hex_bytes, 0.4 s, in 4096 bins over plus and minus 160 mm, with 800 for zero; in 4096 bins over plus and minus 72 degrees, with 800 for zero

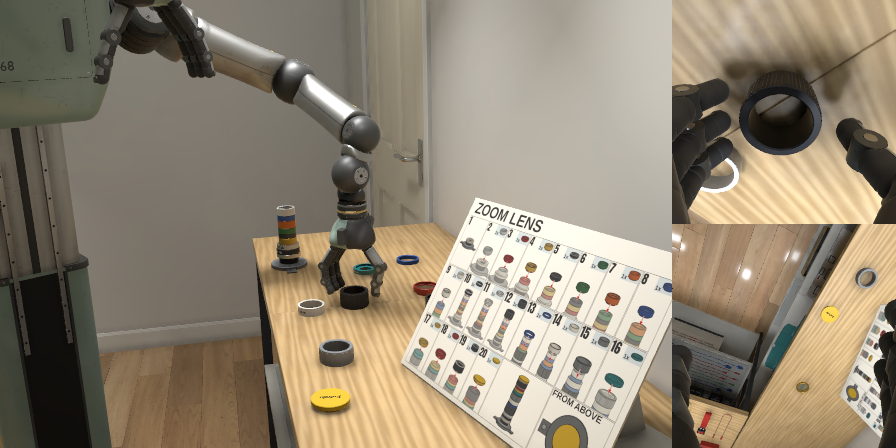R -256 14 1001, 0 100 0, 77 0 64, 126, tips 0 -75 145, 23 74 147, 0 74 147, -23 74 147. L 17 471 1358, -1 100 0, 87 1 -49, 73, tips 0 46 145, 23 -44 146, 0 -45 147, -23 -44 146. Base. Camera 1363, -1 24 97, 100 5 0

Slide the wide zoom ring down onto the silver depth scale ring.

7FF8028018008008000008008008008008008008008008008008008008057FF8918008008007C88007AF800800833800800837800800833800800800800
